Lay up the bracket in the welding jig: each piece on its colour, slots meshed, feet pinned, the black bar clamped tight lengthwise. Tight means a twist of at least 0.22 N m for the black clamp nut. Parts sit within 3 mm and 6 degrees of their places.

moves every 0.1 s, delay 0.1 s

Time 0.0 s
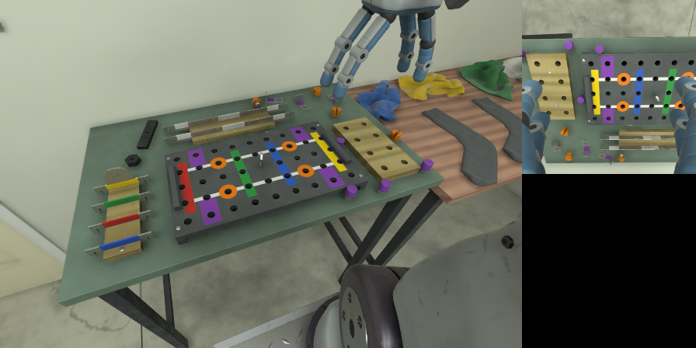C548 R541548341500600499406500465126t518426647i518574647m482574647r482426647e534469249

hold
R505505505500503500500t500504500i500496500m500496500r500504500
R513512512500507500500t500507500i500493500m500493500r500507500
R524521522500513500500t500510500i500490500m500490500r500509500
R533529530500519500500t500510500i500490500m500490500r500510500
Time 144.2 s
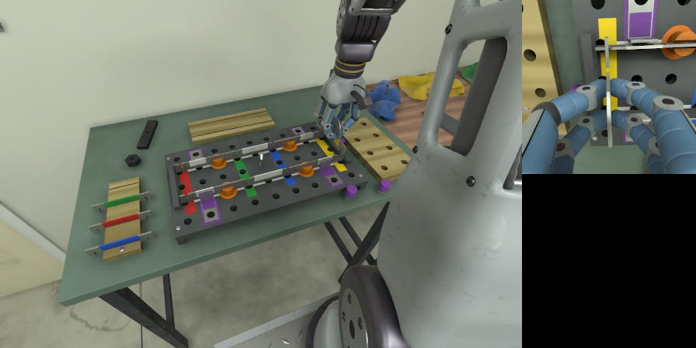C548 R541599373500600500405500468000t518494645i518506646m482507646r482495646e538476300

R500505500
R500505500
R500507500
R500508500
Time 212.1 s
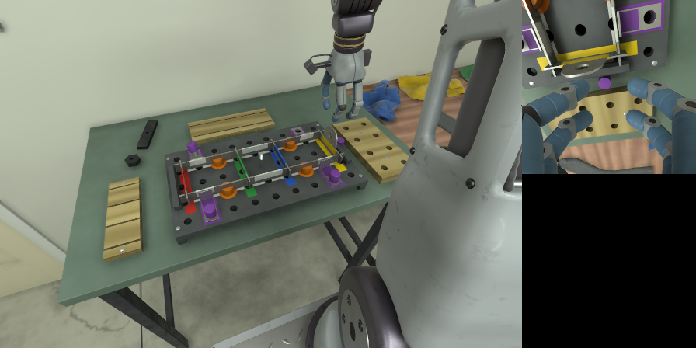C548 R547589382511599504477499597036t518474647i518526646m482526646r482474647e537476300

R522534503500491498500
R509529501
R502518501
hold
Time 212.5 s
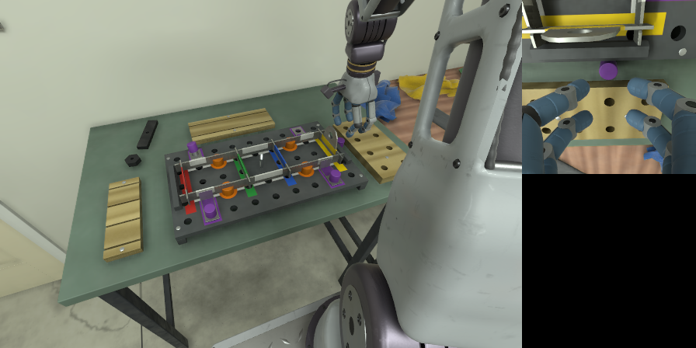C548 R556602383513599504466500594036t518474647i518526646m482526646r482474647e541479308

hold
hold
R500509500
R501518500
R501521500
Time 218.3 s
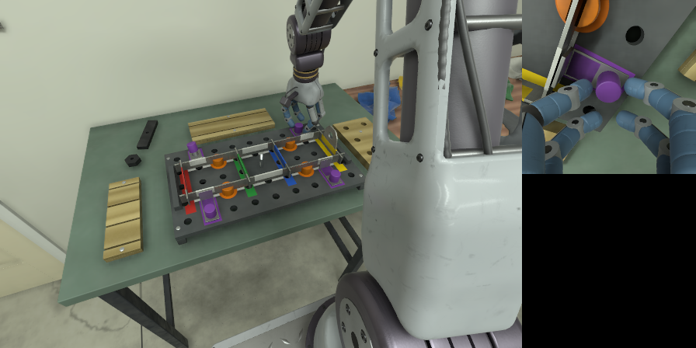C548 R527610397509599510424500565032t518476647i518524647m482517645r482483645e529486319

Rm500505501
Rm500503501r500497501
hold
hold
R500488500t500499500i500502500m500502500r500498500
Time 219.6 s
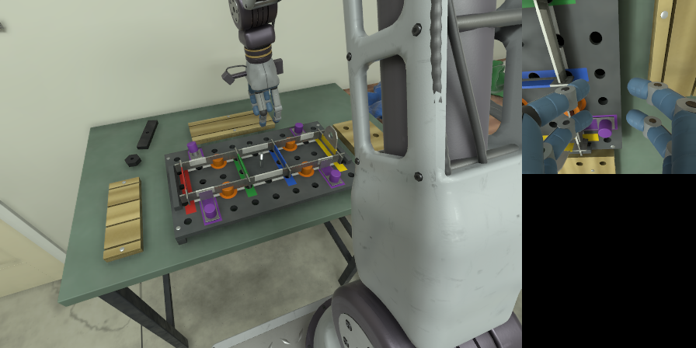C548 R497597387512599500477503597036t518474646i518526646m482526647r482474647e518483312

R440495482498537498500
R440495482499537497500
R440496483499537496500
R441498483499536495500
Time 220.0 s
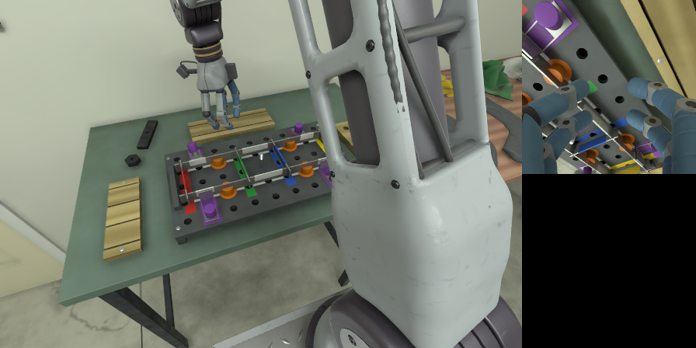C548 R471594379515599492531504595036t518474646i518526646m482526647r482474647e506487313

R445501484499534495500
R459507487500526496500
R474512492500517498500
R488510496500508499500
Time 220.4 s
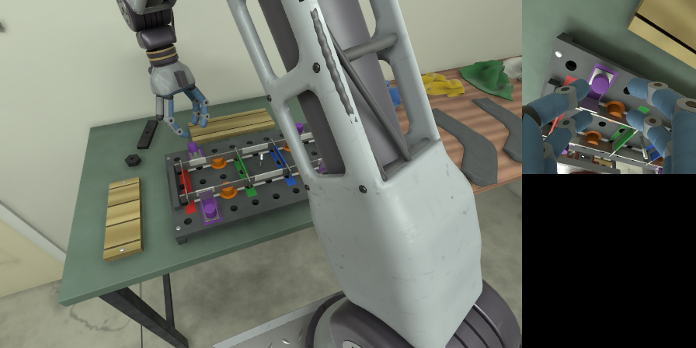C548 R451596373516597485568500573036t518474646i518526646m482526647r482474647e494494315

R496504499
hold
hold
R501509501499500500500
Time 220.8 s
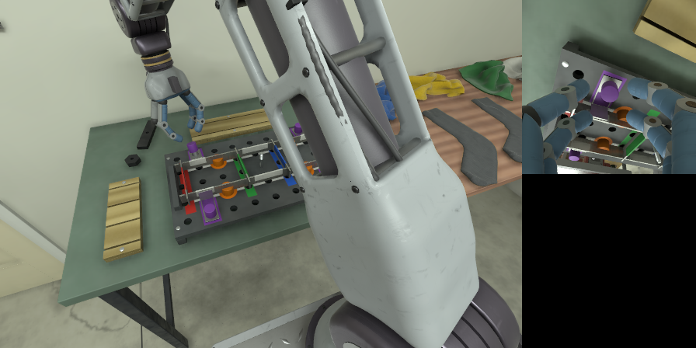C548 R449597372516597484571500570036t518474646i518526646m482526647r482474647e492495316

R500518501
R500522501499500500500
R500518500499500500500
R500517501
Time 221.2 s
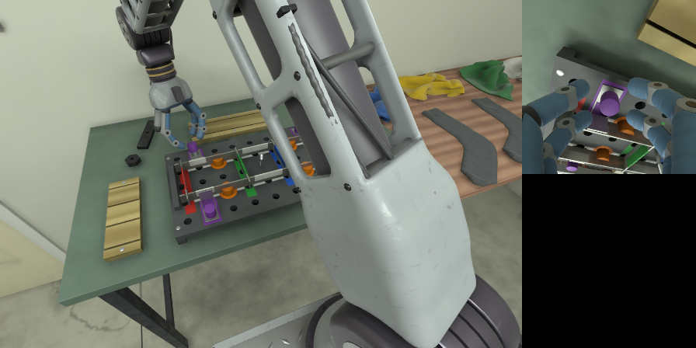C548 R449604373516597482571501570036t518474646i518526646m482526647r482474647e490498319

R500514500
R500508500
R500502500
hold
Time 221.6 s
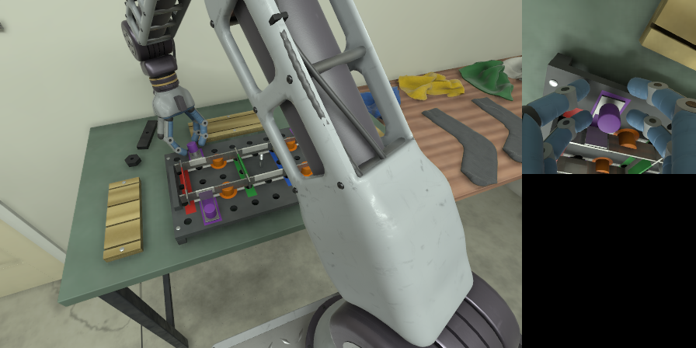C548 R449609373516597482571501570036t518474646i518526646m482526647r482474647e489500320

hold
Rt500503500i500497500m500497500r500503500
Rt500507500i500493500m500493500r500507500
Rt500510500i500490500m500490500r500510500
Rt500502499i500497499m500497499r500503499
Rt500505498i500492497m500491497r500509497
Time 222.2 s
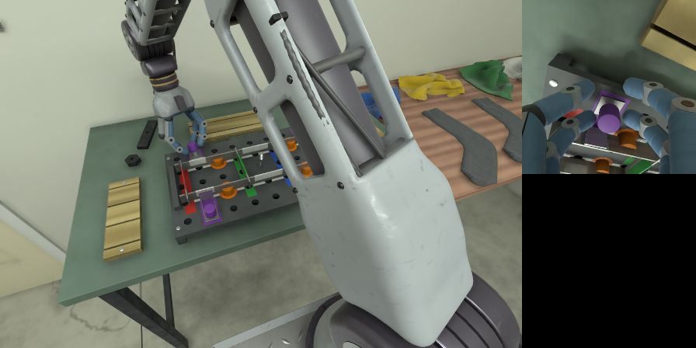C548 R449609373516597482571501570024t518481647i518521647m482520647r482480647e489500320

Rt500506498i500491497m500490497r500510497
hold
hold
Rm500491497r500509497
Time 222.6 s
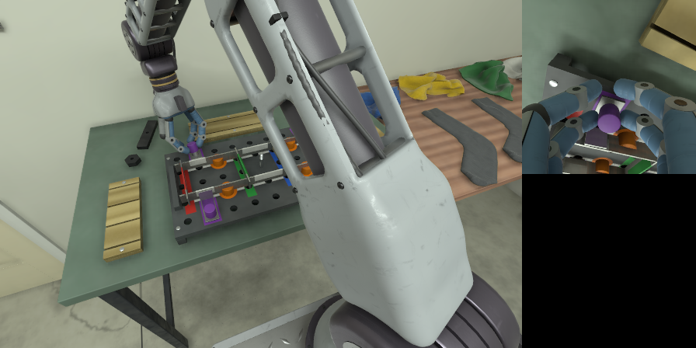C548 R449609373516597482571501570009t518487644i518512644m482518646r482482646e489500320

hold
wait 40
R501500500501500501500
R501499499503500503500
R502498498505500505500
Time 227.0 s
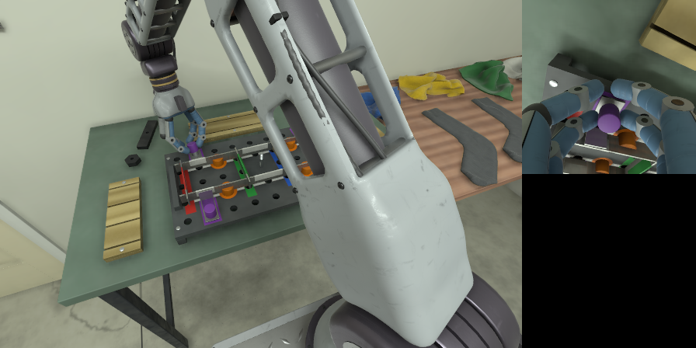C548 R449609373516597482571501570006t518488644i518510643m482517646r482482646e489500320

R503497497508500507500
R504496497509500508500
R504495496510500509500
R503497496510500509500
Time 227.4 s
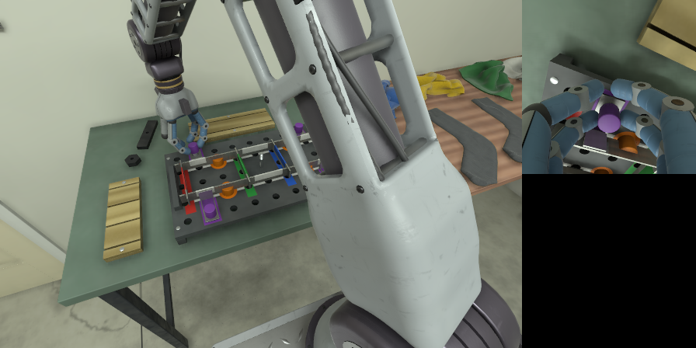C548 R450608372507599493571501570006t518488644i518510643m482517646r482482646e494493315

R503497496508500508500
R502499498505501505500
hold
hold
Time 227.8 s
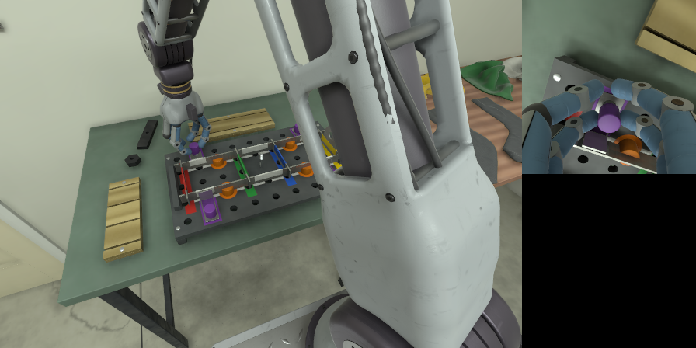C548 R451607371495600504571500570006t518488644i518510643m482517646r482482646e499487309

R501499500
hold
R500501500
R499504501
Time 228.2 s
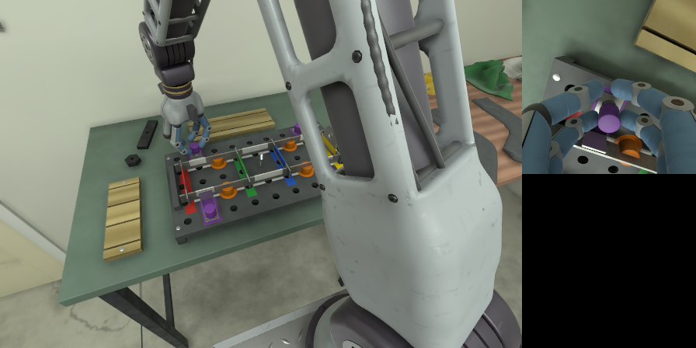C548 R451607371495600505572500570006t518488644i518510643m482517646r482482646e499487309

R499505501
R500506500
R500505500
hold
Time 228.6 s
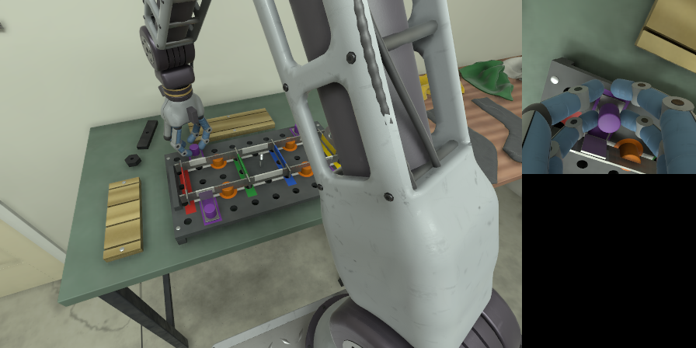C548 R451609371495600504572500570006t518488644i518510643m482517646r482482646e499488310

R500500500
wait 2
R500499500t500499500i500501500m500493497r500507497
Rt500494501i500507502m500499499r500502499
R500499500t500489502i500513503m500505500r500495500
R500499500t500489502i500514503m500507501r500493501
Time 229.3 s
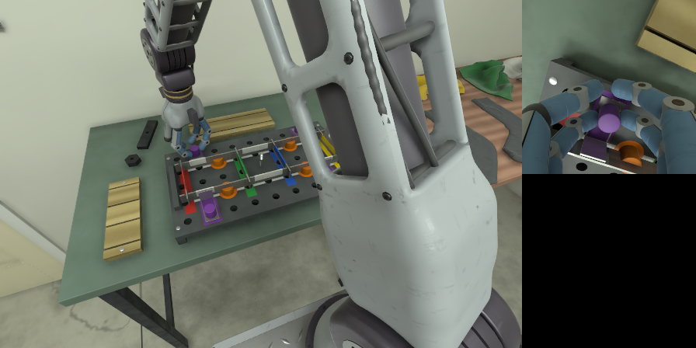C548 R451610371495600504572500570009t518486645i518511644m482518646r482482646e498488310

Rm500507501r500493501
Rm500504501
R500499500m500502500r500498500
R500490500t500496500i500504500m500504500r500496500
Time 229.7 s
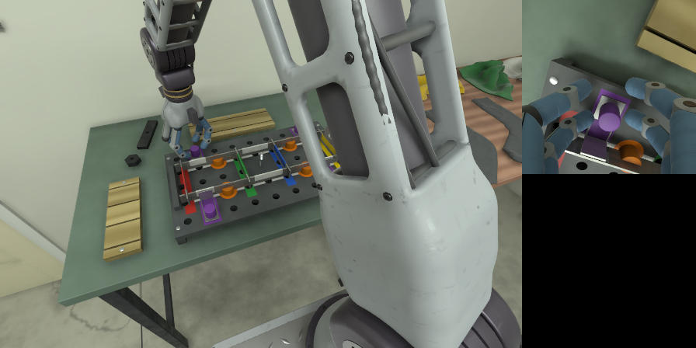C548 R451609371495600504572500570033t518476646i518525647m482525647r482475647e498488310

R498481501500501500500t500495500i500505500m500505500r500495500
R486478509499507500500r500496500
R472482519498514500500
R460492528498520499500t500499500
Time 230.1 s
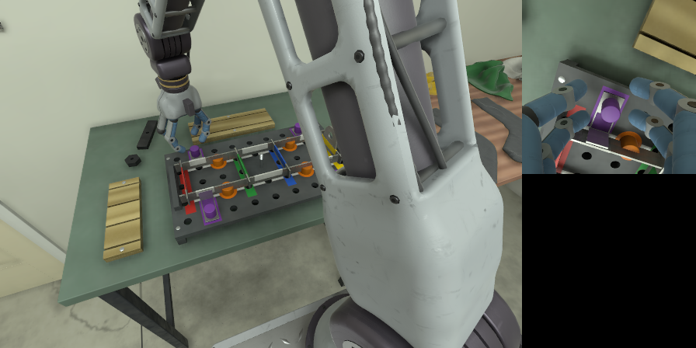C548 R448603373495600504575501567042t518471647i518529647m482529647r482471647e499487309

R453500532498523499500
R450506533498525499500
R451507533498525499500
R453509532498524499500
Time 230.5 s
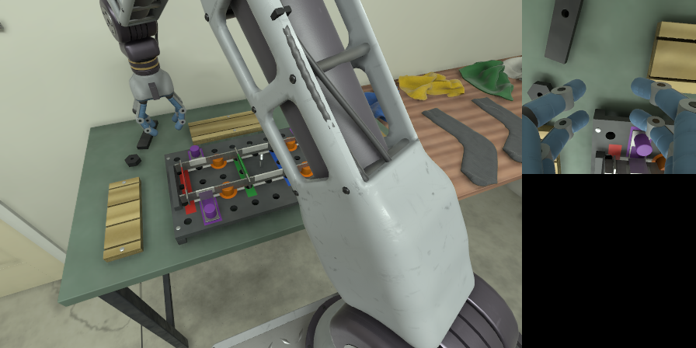C548 R430602385498600502592501539044t518470647i518530647m482530647r482470647e487500319

R458511530499522500500
R469514521499516500500
R481516513500510500500
R491510506
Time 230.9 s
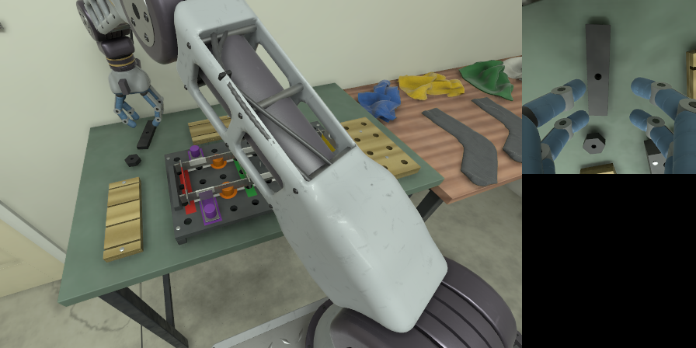C548 R412607397501600499600499509044t518470647i518530647m482530647r482470647e474522329

R497503502
hold
hold
R499508500
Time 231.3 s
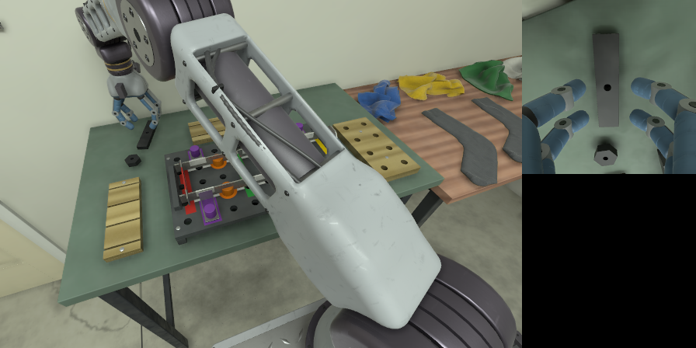C548 R410609399500600500600500505044t518470647i518530647m482530647r482470647e472526331

R499517500
R499521500
R499519500
R499517500
